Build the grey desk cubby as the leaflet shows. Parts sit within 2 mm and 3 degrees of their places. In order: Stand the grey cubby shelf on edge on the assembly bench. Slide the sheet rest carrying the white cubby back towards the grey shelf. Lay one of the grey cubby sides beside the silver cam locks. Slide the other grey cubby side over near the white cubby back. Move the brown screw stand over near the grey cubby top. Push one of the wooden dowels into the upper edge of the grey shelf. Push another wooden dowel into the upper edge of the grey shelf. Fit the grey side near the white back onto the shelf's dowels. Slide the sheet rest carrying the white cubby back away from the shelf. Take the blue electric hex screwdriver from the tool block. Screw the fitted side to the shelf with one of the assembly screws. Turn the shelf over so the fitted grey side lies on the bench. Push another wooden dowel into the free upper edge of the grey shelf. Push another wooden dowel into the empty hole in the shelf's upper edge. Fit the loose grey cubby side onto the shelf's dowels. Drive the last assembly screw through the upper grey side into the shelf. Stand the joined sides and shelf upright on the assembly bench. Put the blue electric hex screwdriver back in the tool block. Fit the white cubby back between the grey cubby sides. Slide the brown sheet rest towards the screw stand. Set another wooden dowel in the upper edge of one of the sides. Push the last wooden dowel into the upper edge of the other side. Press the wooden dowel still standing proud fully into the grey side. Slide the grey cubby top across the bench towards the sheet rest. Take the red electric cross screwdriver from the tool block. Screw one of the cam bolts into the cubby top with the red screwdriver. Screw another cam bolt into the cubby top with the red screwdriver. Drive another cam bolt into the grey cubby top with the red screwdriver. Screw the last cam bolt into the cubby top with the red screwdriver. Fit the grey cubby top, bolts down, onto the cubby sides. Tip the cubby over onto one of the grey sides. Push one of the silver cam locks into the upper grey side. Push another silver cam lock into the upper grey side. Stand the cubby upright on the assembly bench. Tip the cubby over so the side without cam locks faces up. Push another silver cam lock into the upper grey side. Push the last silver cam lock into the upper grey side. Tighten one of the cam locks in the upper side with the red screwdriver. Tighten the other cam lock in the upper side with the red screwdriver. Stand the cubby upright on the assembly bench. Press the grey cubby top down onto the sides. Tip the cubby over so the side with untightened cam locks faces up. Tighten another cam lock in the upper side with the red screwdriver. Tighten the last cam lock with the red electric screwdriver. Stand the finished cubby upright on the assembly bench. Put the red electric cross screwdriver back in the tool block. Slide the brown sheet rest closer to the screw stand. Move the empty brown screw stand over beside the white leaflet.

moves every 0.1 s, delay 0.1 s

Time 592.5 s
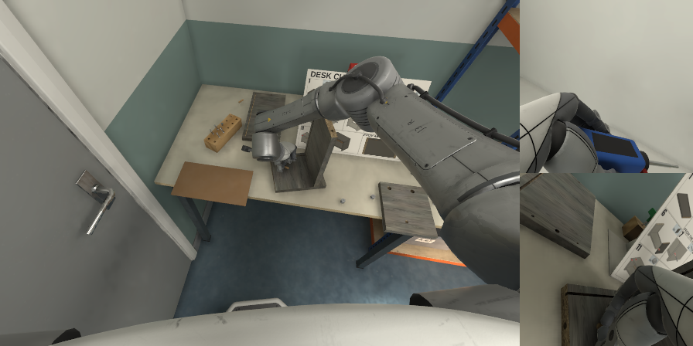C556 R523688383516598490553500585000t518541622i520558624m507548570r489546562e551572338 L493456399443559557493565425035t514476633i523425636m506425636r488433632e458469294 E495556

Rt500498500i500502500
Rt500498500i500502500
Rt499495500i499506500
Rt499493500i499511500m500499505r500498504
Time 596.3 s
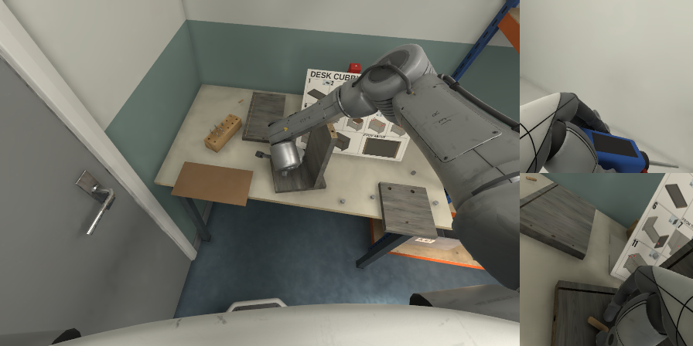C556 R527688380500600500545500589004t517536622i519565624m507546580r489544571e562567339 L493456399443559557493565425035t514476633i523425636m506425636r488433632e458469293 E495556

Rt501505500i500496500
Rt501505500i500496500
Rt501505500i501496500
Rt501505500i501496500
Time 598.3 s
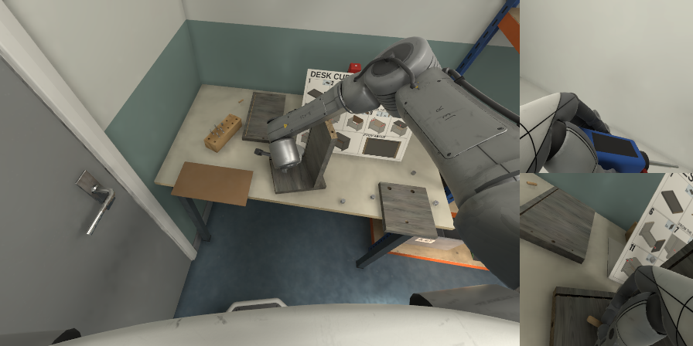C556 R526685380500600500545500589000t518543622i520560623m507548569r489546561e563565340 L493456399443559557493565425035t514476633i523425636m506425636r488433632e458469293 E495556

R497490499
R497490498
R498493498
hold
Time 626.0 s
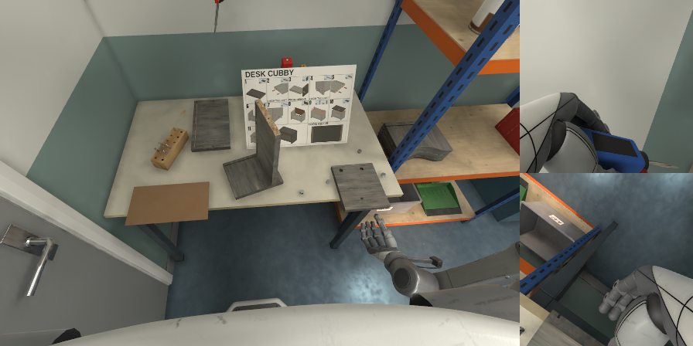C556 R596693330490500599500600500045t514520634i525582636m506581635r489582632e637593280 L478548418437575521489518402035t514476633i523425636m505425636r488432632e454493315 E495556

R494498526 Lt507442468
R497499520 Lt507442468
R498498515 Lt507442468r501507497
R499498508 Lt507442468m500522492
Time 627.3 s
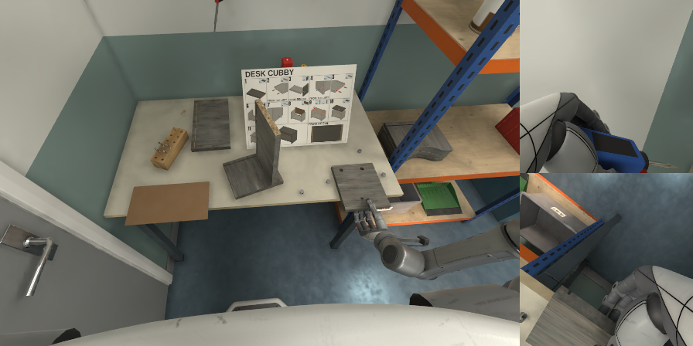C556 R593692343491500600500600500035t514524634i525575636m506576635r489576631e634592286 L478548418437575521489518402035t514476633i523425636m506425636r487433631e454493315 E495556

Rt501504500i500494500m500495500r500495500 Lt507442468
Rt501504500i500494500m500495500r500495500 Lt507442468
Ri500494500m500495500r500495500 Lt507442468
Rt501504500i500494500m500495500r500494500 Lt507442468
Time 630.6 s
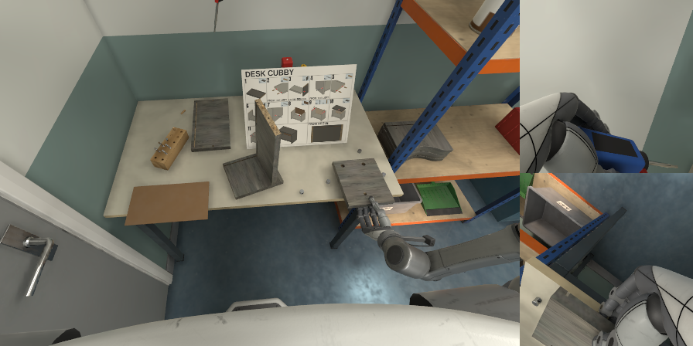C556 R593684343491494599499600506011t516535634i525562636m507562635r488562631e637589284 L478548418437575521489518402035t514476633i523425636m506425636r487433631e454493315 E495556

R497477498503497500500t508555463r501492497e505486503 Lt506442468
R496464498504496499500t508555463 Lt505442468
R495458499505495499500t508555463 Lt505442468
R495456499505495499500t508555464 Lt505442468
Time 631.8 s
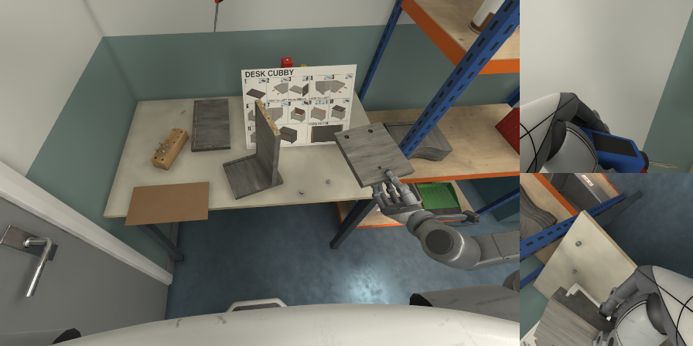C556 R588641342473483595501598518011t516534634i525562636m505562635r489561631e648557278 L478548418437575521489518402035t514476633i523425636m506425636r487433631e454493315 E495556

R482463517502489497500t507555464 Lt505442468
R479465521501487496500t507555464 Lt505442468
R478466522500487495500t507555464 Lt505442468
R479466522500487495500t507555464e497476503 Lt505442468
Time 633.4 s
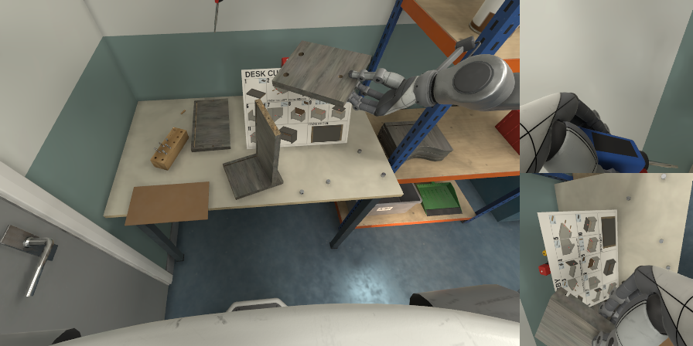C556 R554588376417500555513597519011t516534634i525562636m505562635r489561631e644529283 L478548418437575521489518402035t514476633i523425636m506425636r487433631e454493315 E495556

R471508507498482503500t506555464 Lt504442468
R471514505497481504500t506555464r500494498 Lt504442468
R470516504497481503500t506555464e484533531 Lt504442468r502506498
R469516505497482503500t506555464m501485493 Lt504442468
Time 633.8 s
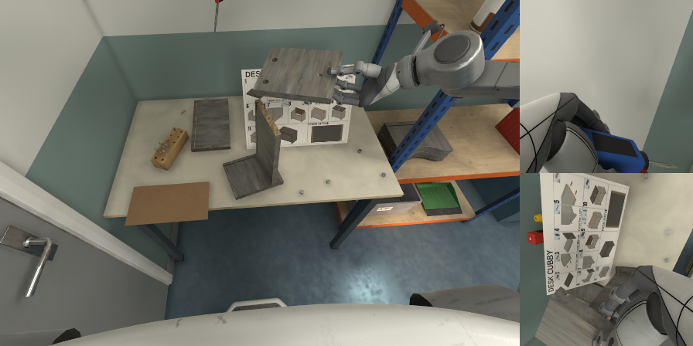C556 R542590379405501532507598516011t516534634i525562636m505562635r489561631e641541293 L478548418437575521489518402035t514476633i523425636m506425636r487433631e454492315 E495556

R469516505497482503500t506555464 Lt504442468
R469517505496482503500t506555464 Lt504442468
R469517505496482503500t506555464r500493497 Lt504442468
R469517505496482503500t506555464m499485493 Lt504442468
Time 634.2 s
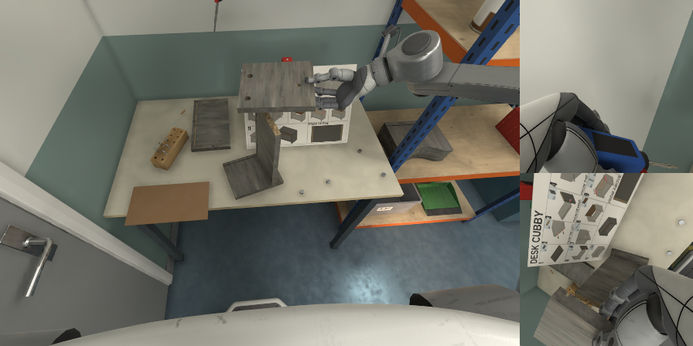C556 R529598380400499505500599512011t516535634i525562636m506562635r489562631e632552306 L478548418437575521489519402035t514476633i523425636m507425636r488433631e454492314 E495556

R470516505497482503500t505555464 Lt504442468
R472515504497483503500t505555464i493462476 Lt504442468
R474513503497485502500t505555464 Lt504442468
R478510502497488502500t505555464 Lt504442468
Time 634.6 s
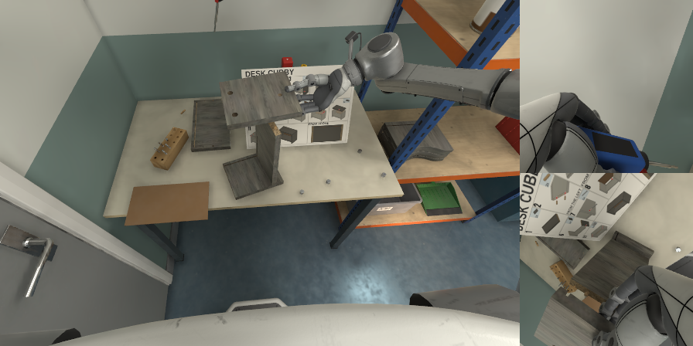C556 R518605382402495479494600506011t516534634i525562636m505562635r488561631e618562319 L478548418437575521489518402035t514476633i523425636m507425636r488433631e454492314 E495556

R483507501498492502500t505555464 Lt504442468
R489504500499495501500t505555464 Lt504442468
R494500499499497501500t505555464 Lt504442468
Rt505555464 Lt504442468
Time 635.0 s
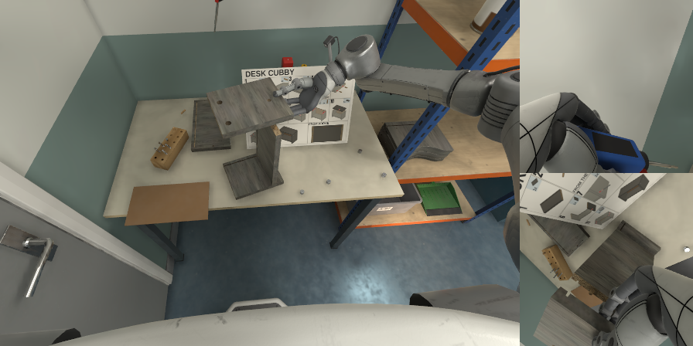C556 R511609382406493466492600501011t516534634i525561636m505562635r488561631e608567325 L478548418437575521489518402035t514476633i523425636m507425636r488433631e455492314 E495556

R499498498t505555464 Lt504442468
Rt505555464 Lt504442468
R500502499t505555464 Lt504442468
R501510501499501501500t505555464e492506503 Lt504442468
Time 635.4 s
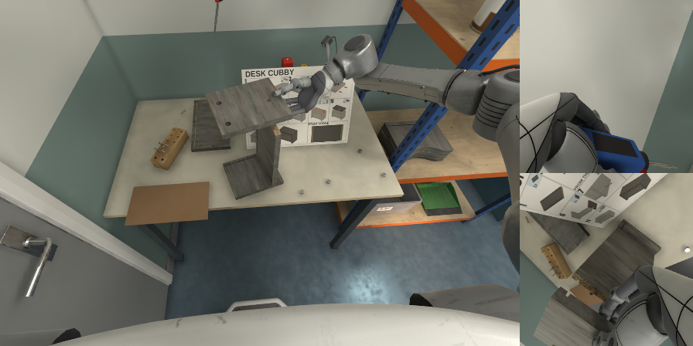C556 R511609382407493465492600501011t516534634i525561636m505562635r488561631e606567326 L478548418437575521489518402035t514476633i523425636m507425636r488433631e454492314 E495556

R501516502t505555464r501494498e489510504 Lt504442468
R501514501499501501500t505555464i493462476e490512503 Lt504442468
R500511499t505555464 Lt504442468
R499508498t505555464 Lt504442468
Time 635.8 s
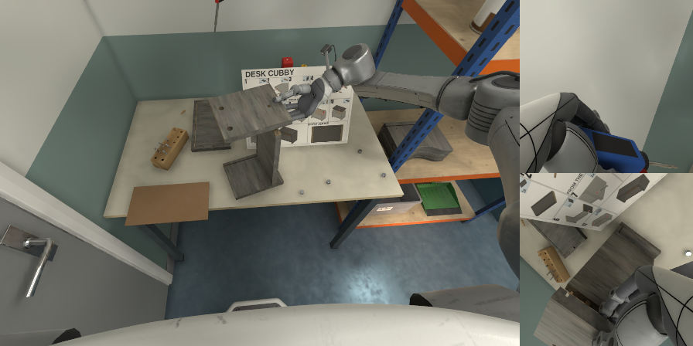C556 R512616384406492466491600500011t516534634i525561636m505562635r489562631e605570326 L478548418437575521489518402035t514476633i523425636m507425636r488433631e454492314 E495556

R499506498t504555464 Lt504442468
R499502498t504555464 Lt504442468
Rt504555464 Lt504442468
Rt504555464 Lt504442468
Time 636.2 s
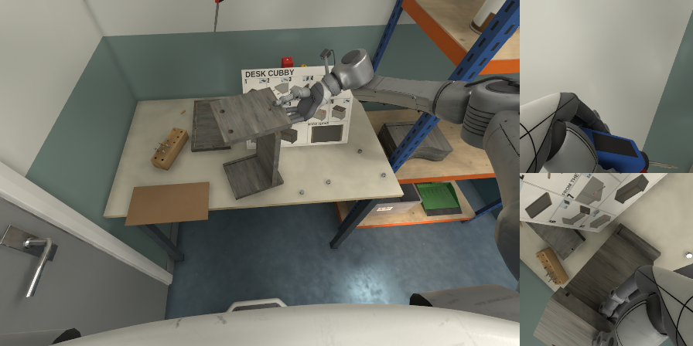C556 R512618384406492466491600500011t516534634i525561636m505562635r489562631e604572326 L478548418437575521489518402035t514476633i523425636m507425636r488433631e454492314 E495556

Rt504555464 Lt504442468
R499498498t504555464 Lt504442468
Rt504555464 Lt504442468
Rt504555464 Lt504442468
R499498497t504555464 Lt504442468
Rt504555464 Lt504442468
Rt504555464 Lt504442468
Rt504555464 Lt504442468
Rt504555464 Lt504442468
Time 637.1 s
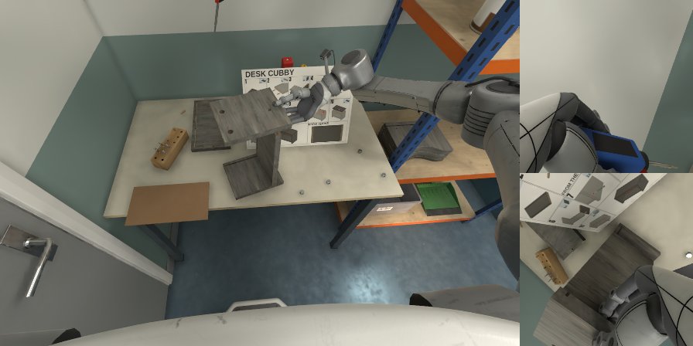C556 R512618384406492466491600500011t516534634i525561636m505562635r489562631e604572326 L478548418437575521489518402035t514476633i523425636m507425636r488433631e454492314 E495556

R499500498t504555464 Lt504442468
R498502498499499501500t504555464 Lt504442468
R498504498t504555464i493461476 Lt504442468
R498504498t504555464 Lt504442468
Rt504555464 Lt504442468
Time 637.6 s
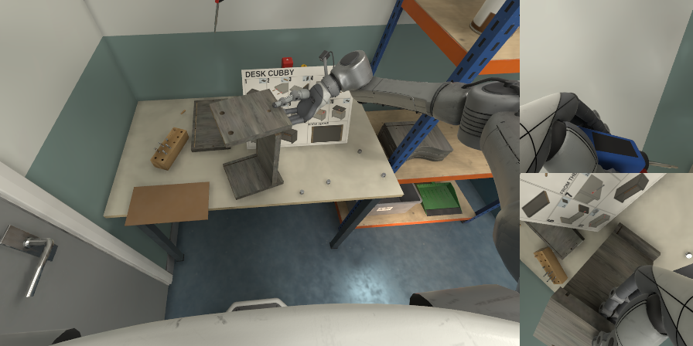C556 R511620384406491466491600499011t516534634i525561636m505562635r489562631e603573326 L478548418437575521489518402035t514476633i523425636m507425636r488433631e454492314 E495556

Rt503555464m501486493 Lt504442468
R499499498499500501500t503555464 Lt504442468r501506498
Rt503555465m500487494 Lt504442468
R499499498500500501500t503555465m499488495 Lt504442468
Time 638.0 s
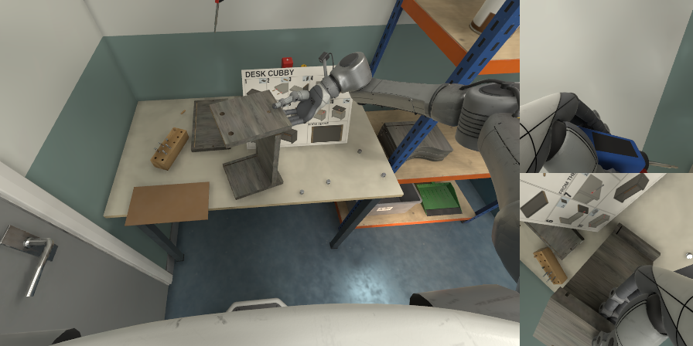C556 R511621384407491466491600498011t516534634i525561636m507562635r489561631e602574326 L478548418437575521489518402035t514476633i523425636m507425636r488433631e454492314 E495556

Rt503555464 Lt504442468
R499501498t503555464 Lt504442468
R499504498501500500500t503555464 Lt504442468
R499507498t503555465 Lt504442468
R499509498t503556464i493462476 Lt504442468
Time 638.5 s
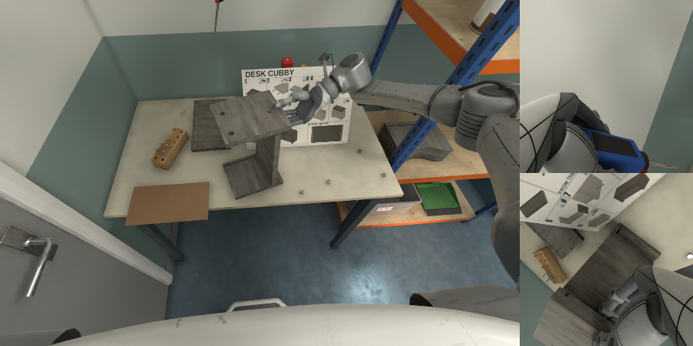C556 R512621384407491465491600499011t516534634i525561635m508561635r489561631e602574327 L478548418437575521489518402035t514476633i523425636m507425636r488433631e454492314 E495556

R499511498t504556464m499490495 Lt504442468
R499513498t504558464i493464477m499492496r499497499 Lt504442468
R499515498t504559464i493466478m499494497 Lt504442468
R500517498t510561462i494470482m498488493r500495498 Lt504442468
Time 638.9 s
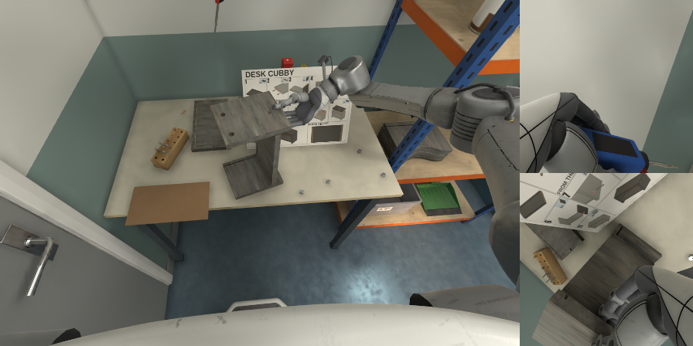C556 R511623385407490466490599499011t515529634i524556634m507557634r489557630e601576327 L478548418437575521489519402035t514476633i523425636m507425636r488433631e454493315 E495556

R500518498t511563461 Lt504442468
R500519497t511564461i495474483r500496499 Lt504442468
R501517497t511567461m500494496 Lt504442468
R501515497t512569461r500498500 Lt504442468
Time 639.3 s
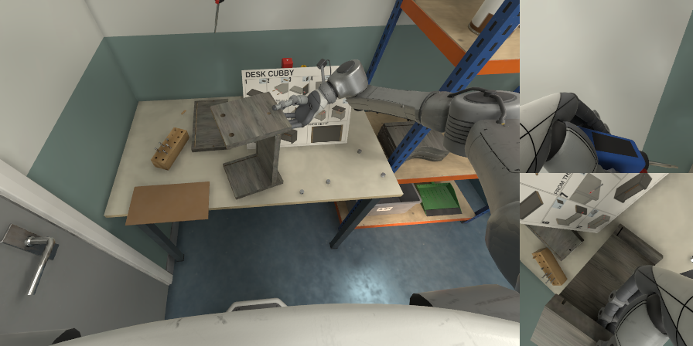C556 R511625386407489466489599499011t514522635i523549632m505550629r489553628e599578328 L478548418437575522489519402035t514476633i523425636m507425636r488433631e455493316 E495556

Rt512570460i496480486m500498498 Lt504442468
Rt512571461m500498499r500498499 Lt504442468
Rt512571461 Lt504442468
Rt512571461i496481487r500498500 Lt504442468
R501513496501500498500t509564471i497485490m500499499r500499500 Lt504442468i498536484
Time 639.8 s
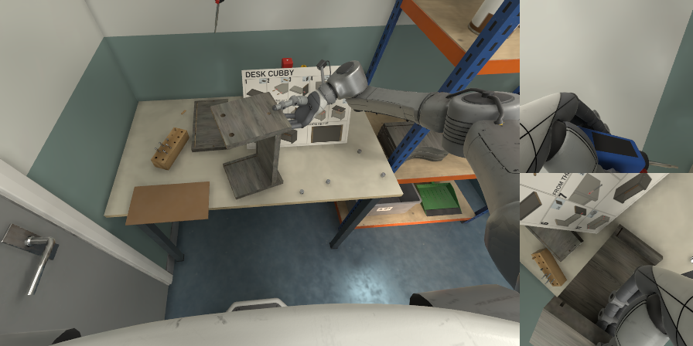C556 R511626386407490466489599499012t513520635i523547630m506548628r489550627e599579328 L478548418437575522489519402035t514476633i523425636m507425636r488433631e455493316 E495556

R501509496t502526496i499494497r500501500 Lt504442468
R501505496t500499500i500501500m500501500 Lt504442468i497535485
R500501496r500502500 Lt504442468i495533486m498523491
R500495496t500501499i500502500m500502500r500502500 Lt504442468i494532487
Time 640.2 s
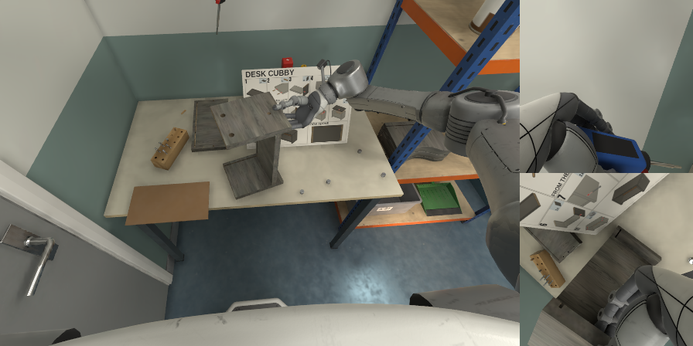C556 R511626385407491466491600499016t513515635i523547630m506548628r489550627e600578327 L478549418437575521489518402035t514476633i526426636m507425636r488432632e455493315 E495556

R500490496m500502500 Lt504442468i498536485
R500488496t500500499i500503500m500503500r500503500 Lt504442469i504539483m501521492
R499489497t500499500i501510502m500511503r500510502 Lt504442468
R498491498t500501500i501519502m500519505r500517503 Lt504442468i499536484m499522491
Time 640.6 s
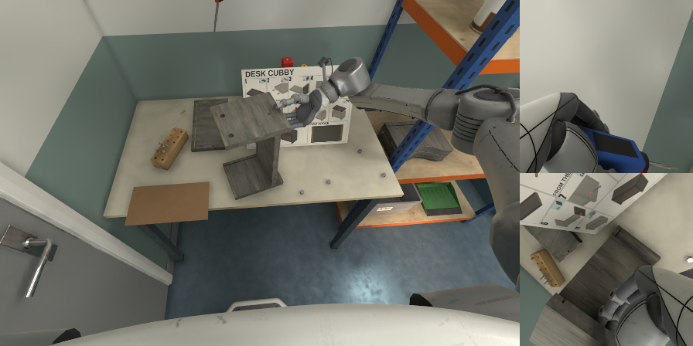C556 R512624384407492466491600499021t513517634i524555632m506554630r489554628e602576326 L478548418437575521489518402035t514476633i524425636m507425636r488433631e454492314 E495556

R498494499i501525502m500525505r500523502 Lt504442468i497534485
R498497498t500500499i500527500m500525503r500518501 Lt504442468
Rt500501500i500512501m500512501r500513501 Lt504442468
Rt500501500i500501500m500502500r500505501 Lt504442468i496533486
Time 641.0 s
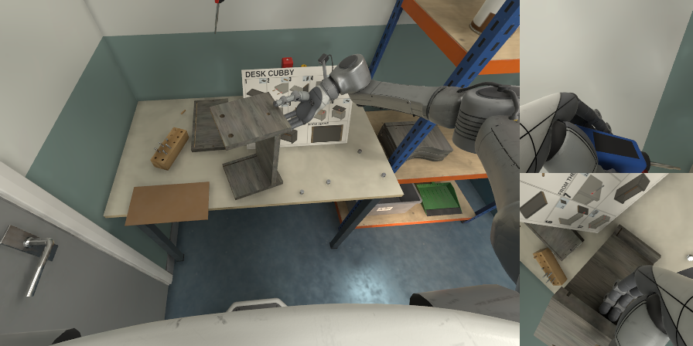C556 R511622384407491465491600500049t513518634i525584634m506583635r489578630e602575326 L478548418437575521489519402035t514476633i526426636m506424636r488433631e454492314 E495556

Rt500503500i500495501m500497500 Lt504442468
R499499498 Lt504442468i497534486
Lt504442468i501538484r501503499
Lt504442468i500537484
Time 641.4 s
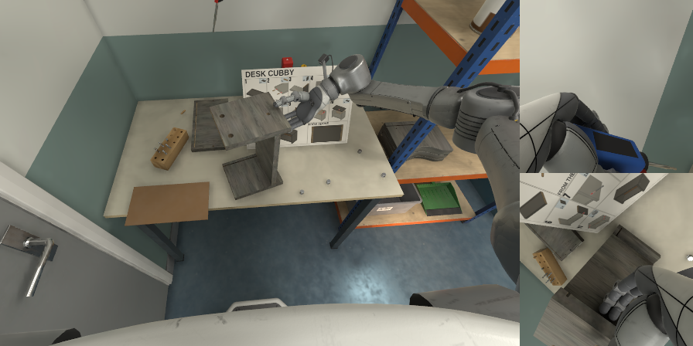C556 R511622384407491465491600500044t514520634i525581635m506581635r489581631e602575326 L478548418437575521489518402035t514476633i523425636m505424636r488434631e454492314 E495556

R500499498 L497499497t504442468i497534485
R508500501 L490509497500498499500t504442468
R518501505 L481521497499495498500t504442468i497534486r500504499
R523501507499500500500 L474530497499493498500t504442468
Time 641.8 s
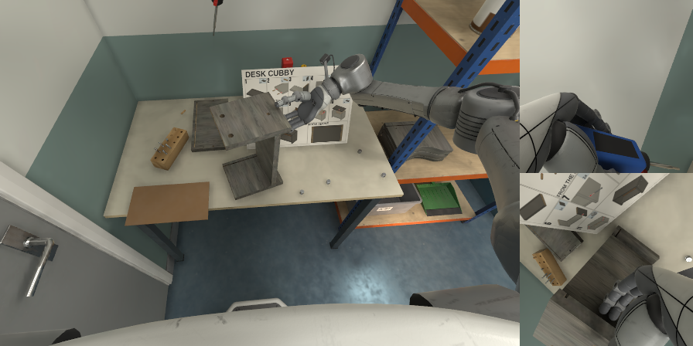C556 R514622385407491465491600500044t514520634i525580635m506581635r489581631e602575326 L476551417438576520491518402035t514476633i525426636m505424636r488434631e454492315 E495556

R522501507 L471532498499493497500t504442467i497535485
R519500506 L470534497499493497500t504442468i500537484r501501500
R514500504 L470533496499493497500t504442468i498536485r501500500
R507499501 L471532495499493497500t504442468i494533487m500523491
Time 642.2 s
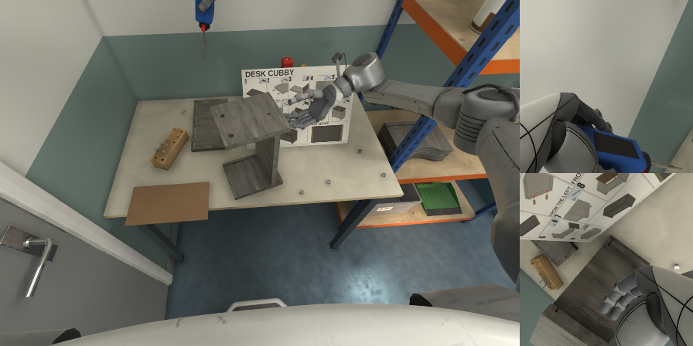C556 R523623388407491466491600499044t514520634i525580635m506581635r489581631e603576325 L465565417439578513501517401035t514476633i527426636m506424636r488434632e448497317 E495556

R502499498 L471532496499493497500t504442468
L470533497498492498500t504442468i492529488m499525490r500505498
L470533497498492498500t504442468i486523491r500509497
L471533497499493497500t505442468i486525491r500509497e485527512
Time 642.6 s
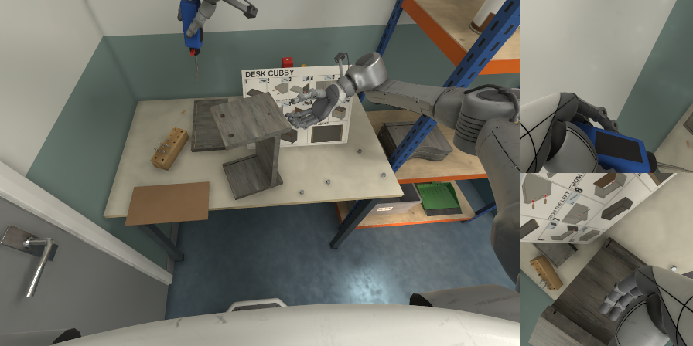C556 R524623389407491465491600499044t514520634i525580635m506581635r489581631e603576326 L453580416441580504513514402034t514476633i534428635m506423637r489435631e443503321 E495556

L471534496499493497500t505442468i489530488r500504499e482529511
L470533496499493497500t505443468i491532487r500497501
L470532497499493497500t505443468i492534486
L471532497499493497500t505443468i496536485r501498501
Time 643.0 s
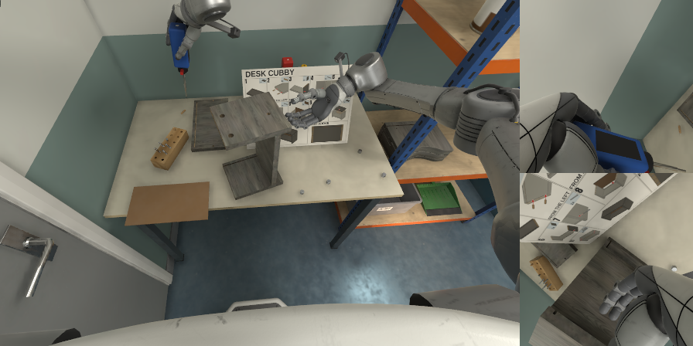C556 R524623388407491465491600499044t514520634i525580635m506581635r489581631e603576325 L441594414444583497523512403035t514475633i521425636m504423637r488436630e436511324 E495556

L471533497499493498500t505443468i499537484r500503499
L468536496499492497500t505443468i493533486r500507498
L465539496499491497500t505443468r500506498
L463541497499491497500t505443468i498536485r500499501
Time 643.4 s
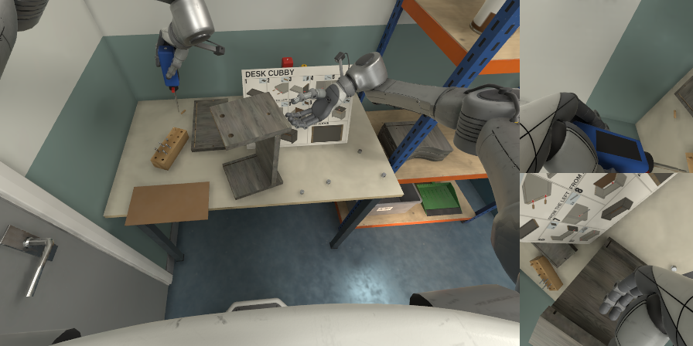C556 R524623389407491466491600499044t514520634i525580635m506581635r489581631e603576325 L429609413448585489534509406035t514475633i521425636m504423637r489438630e430521326 E495556

L464541497498492497500t505442468i502538484r500492503
L468537496499493497500t505442468
L472531496499493497500t504443468i498536485r500498500
L479523497500495498500t504443468i496535485r500507497
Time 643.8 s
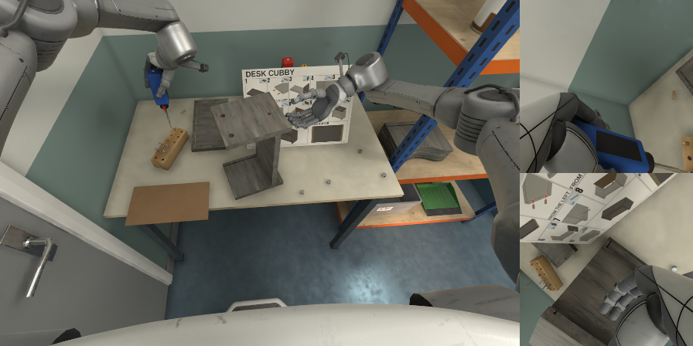C556 R524623388407491466491600499044t514520634i525580635m506581635r489581631e603576325 L416627412454587482545505411035t514475633i525426636m505423637r489431632e425535328 E495556

L484517497500496498500t504443469r500510496
L492508497t504443468i494534486r500507498
Lt505442468r500503500
L500498498t505442468i492532487r500500501
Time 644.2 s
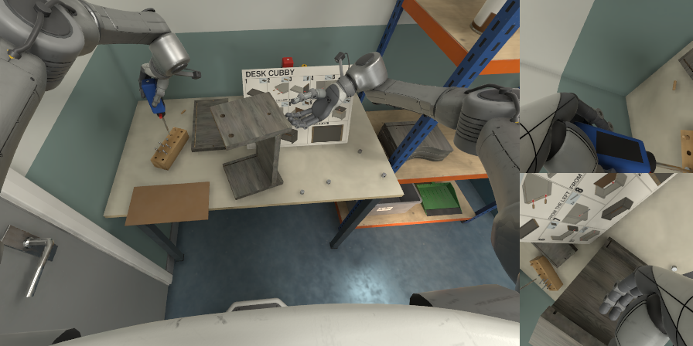C556 R524623388407491465491600499044t514520634i525580635m506581635r489581631e603576325 L410633412457588479550503413034t514476633i530427636m506424637r489438630e423543328 E495556

Lt505442467i490532486m500518492r500500501
Lt505445468i486535485m500512495r500495501
L500497494503500499500t505445468i487537484m500511495
L502497490507499498500t505447469i493543481
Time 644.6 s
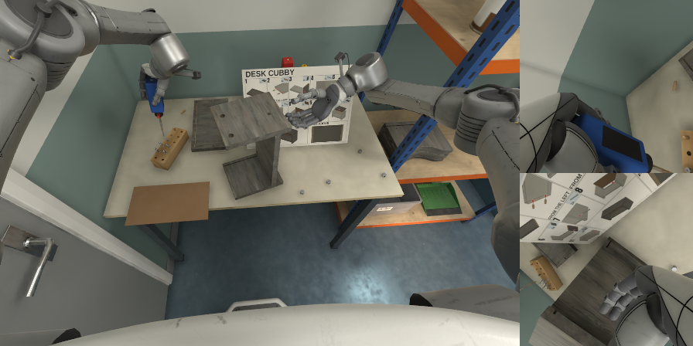C556 R524623388407491465491600499044t514520634i525580635m506581635r489581631e603576325 L410633412457588479549504413028t515471633i528422636m504432634r489436631e423543328 E495556

L503495488509499498500t505447469r500506498e491491499
L504495488509499498500t505447469r500508497
L503496488508499498500t505447469
L503497489508500497500t505447469r500497501
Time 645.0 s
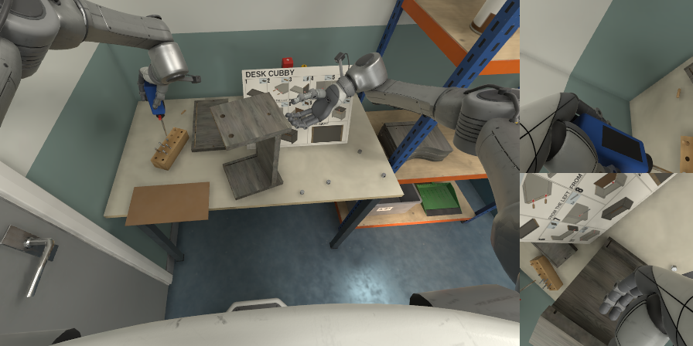C556 R524623389407491465491600499044t514520634i525580635m506581635r489581631e603576325 L412633408459591490551513415028t515471633i528422636m504432634r489441629e419537327 E495556

L503501490507500498500t505447469
L502505492505499498500t505447469e495506499
L502508495t505447469i492543480r500501500e496515501
L499510497t505447469r500503499e498518502
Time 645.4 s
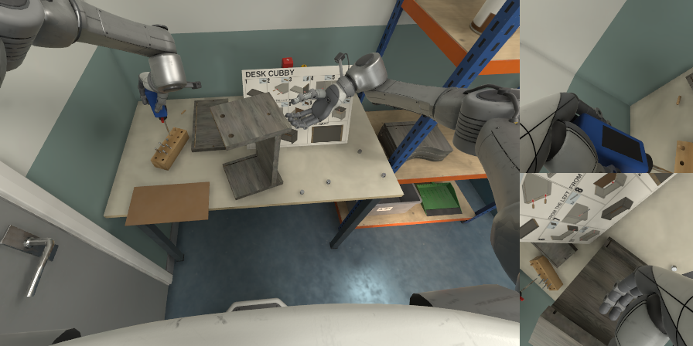C556 R524623389407491465491600499044t514520634i525580635m506581635r489581631e603576326 L413634406462592498552519416028t515471633i529422636m504432634r489437630e416533326 E495556

L499511498t505447469i492544480e502518503
L500509499t505447468m502511495r500498501e502516502
L500505498501500500500t505447469
R500498498 Lt505447469
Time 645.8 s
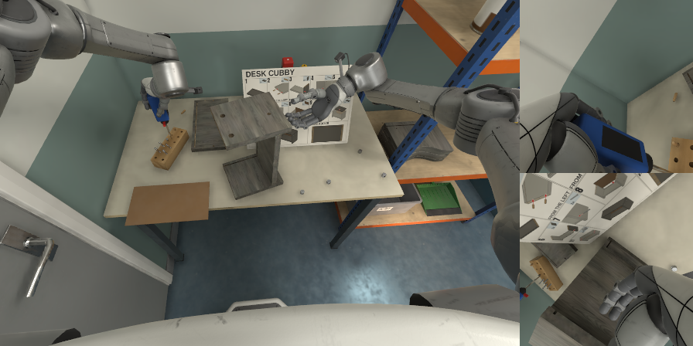C556 R524623388407491465491600499044t514520634i525580635m506581635r489581631e603576325 L413639406462592497552519417028t515471633i529422636m504432634r489438630e416538326 E495556

Lt505447469r500498500
Lt505447469r500499500
Lt505447469r500501500
Lt505447469i492545479r500505498
L501497499t505447469m503511496r500503499
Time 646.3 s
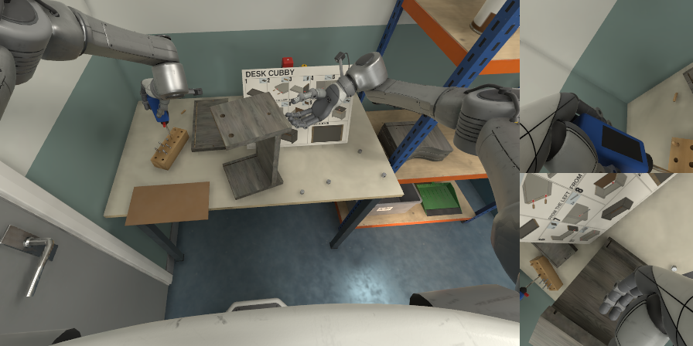C556 R524623389407491465491600499044t514520634i525580635m506581635r489581631e603576325 L413639406462592498552519417028t515471633i529422636m504432634r489436631e415539326 E495556

L502497499t505447469r500499500
Lt505447469
Lt506447469
Lt506447469r500502500
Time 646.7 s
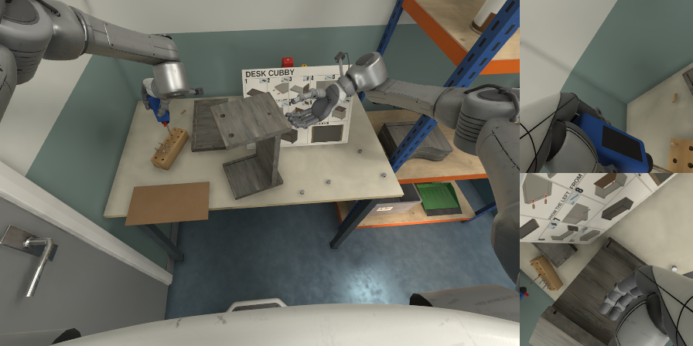C556 R524623389407491465491600499044t514520634i525580635m506581635r489581631e603576325 L413639406462592498552519417028t515471633i529422636m505432635r489437630e416539326 E495556

Lt506447469r500503499
L499498498500501500500t506447469r500501500
L499499497500502499500t506447469r500495501
L499500497500502498500t506447469r500496501
L499500497500502498500t506447469r500499500
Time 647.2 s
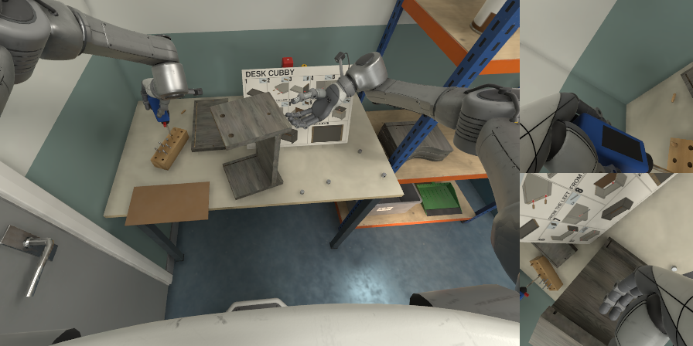C556 R524623389407491465491600499044t514520634i525580635m506581635r489581631e603576325 L413639406462593498551519416028t515471633i529422636m505432635r489436630e415538326 E495556

L499500497499502499500t506447469r500507498
L499500497499503499500t506447469
L499501497t506447469r500502500
L499500497500502498500t506447469r500493502
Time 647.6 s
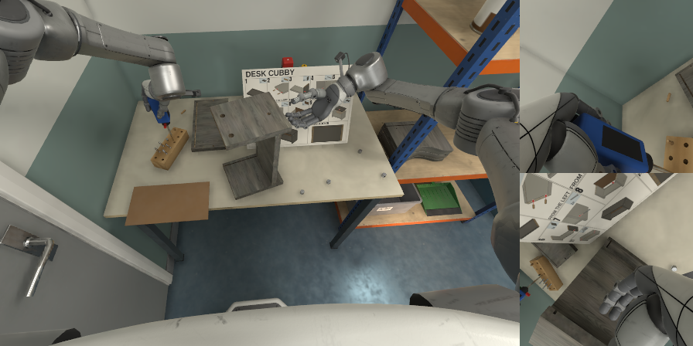C556 R524623389407491465491600499044t514520634i525580635m506581635r489581631e603576325 L413640405464593498548517414028t515471633i529422636m505432635r489441629e414538325 E495556

Lt506447468i493546478
L500498498500501499500t506447468
Lt506447468r500505498
Lt506447469r500508497
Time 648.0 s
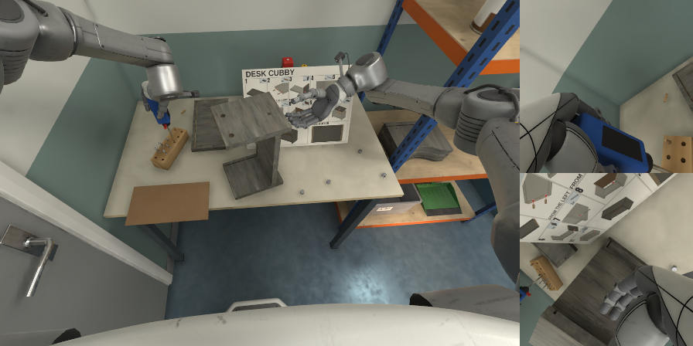C556 R524623389407491465491600499044t514520634i525580635m506581635r489581631e603576325 L413641405465594499547516413028t515471633i528422636m505431635r489434631e412538325 E495556

Lt506447469
L499499498t506447469r500499501
L499500498t507447469r500495502
L499502498t507447469r500494502
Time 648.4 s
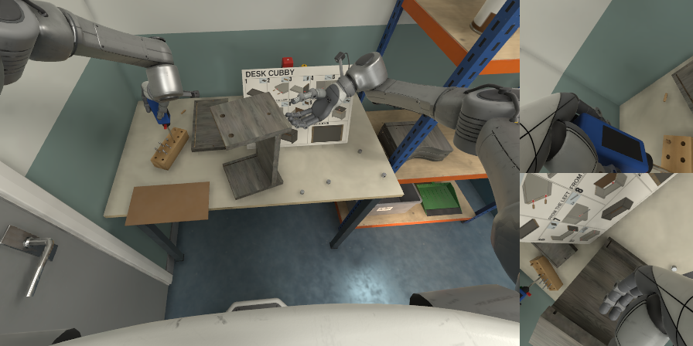C556 R524623389407491465491600499044t514520634i525580635m506581635r489581631e603576325 L413641405465594499547516413028t515471633i528421636m505431635r489440629e412538325 E495556

L500503498t507447469
L500503498t507447468r500502499
L500502498t507447468r500506498
L499503498t507447468r500506498
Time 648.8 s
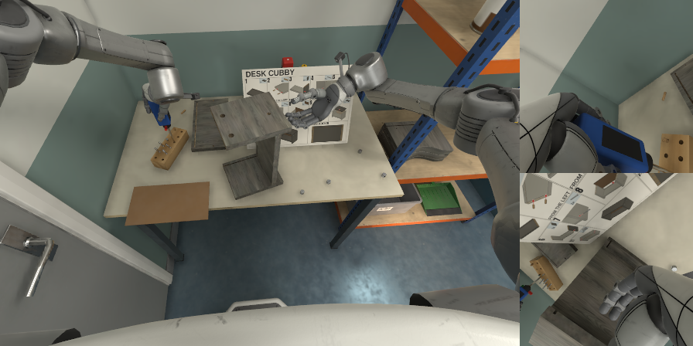C556 R524623389407491465491600499044t514520634i525580635m506581635r489581631e603576325 L413643405465594499547516413028t515471633i528421636m505431635r489437630e412539325 E495556

L499503499t507447468r500501500
L500503499t507447468r500494502
L500502498t507447468r500493503
L500501498t507447468r500497501
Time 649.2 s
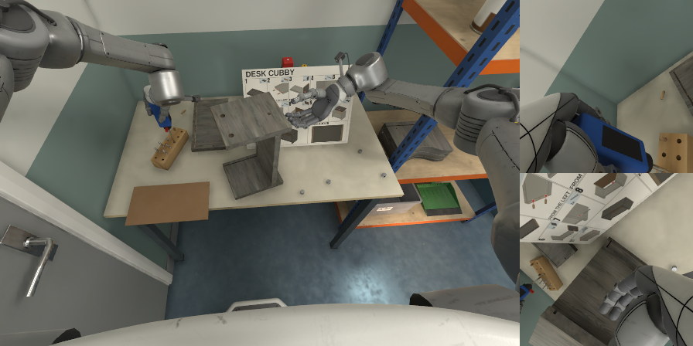C556 R524623389407491465491600499044t514520634i525580635m506581635r489581631e603576325 L413645405465594499547516413028t515471633i528421636m505431635r489437630e413541325 E495556

Lt507447468r500503499
Lt507447468r500503499
Lt507447468r500502499
Lt507447468r500499500
L500499498t507447468
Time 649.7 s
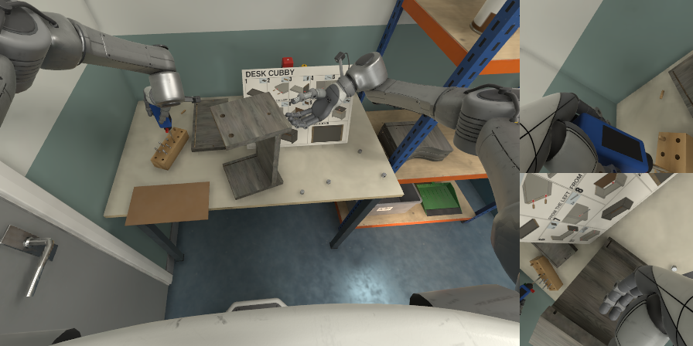C556 R524623389407491465491600499044t514520634i525580635m506581635r489581631e603576325 L413646405465594499547516413028t515471633i528421636m505431635r489438630e413542326 E495556

L500500498t507447468r500500501
L500501497t507447468r500502499
L500502498t507447468r500501500
L500503498t507447468r500496501
